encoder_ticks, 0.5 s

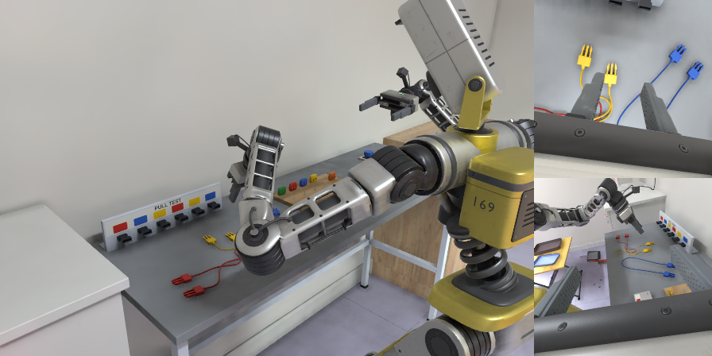R joints 51 40 -21 102 -54 78 -46, 415 -99 1118, -10 98 -18, 99 11 7, 110. L joints 19 65 -2 126 -121 92 39, 435 360 944, 54 4 -84, 11 -99 3, 46. Torso joints 346. Base. Camera -502 851 1405, 80 -48 -37, -52 -85 0
2631,2504,1810,3214,1429,2931,1525,110,2260,2790,2028,3477,672,3100,2491,46,346,0,0,2048

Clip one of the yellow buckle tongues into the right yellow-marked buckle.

2630,2504,1810,3214,1429,2931,1525,110,2192,2775,1981,3442,612,3074,2518,46,347,0,0,2048
